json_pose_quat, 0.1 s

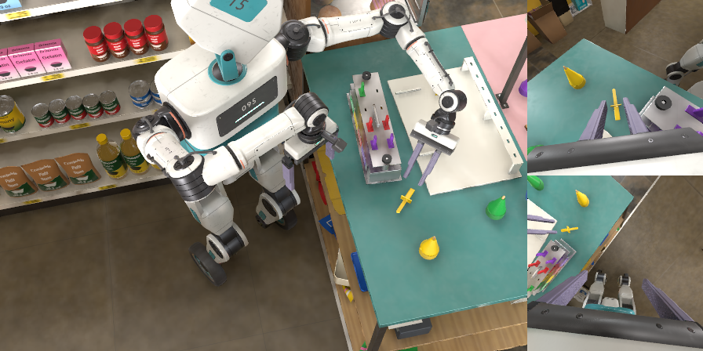R 373 14 367, 0 0 -100, 0 -100 0, 128. L 492 332 109, 15 -58 -80, -97 -26 1, 38. Base. Camera 964 -540 1728, -42 29 -86, 64 76 -6
{"right": {"position": [0.373, 0.014, 0.367], "rotation": [0.001, -1.000, 0.000, 0.000], "gripper": 0.128}, "left": {"position": [0.492, 0.332, 0.109], "rotation": [0.199, 0.754, -0.575, 0.248], "gripper": 0.038}, "base": [0.000, 0.000, 0.000]}

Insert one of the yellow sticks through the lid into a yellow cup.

{"right": {"rotation": [0.000, -1.000, 0.000, 0.000]}, "left": {"position": [0.487, 0.357, 0.096], "rotation": [0.253, 0.720, -0.554, 0.332]}}
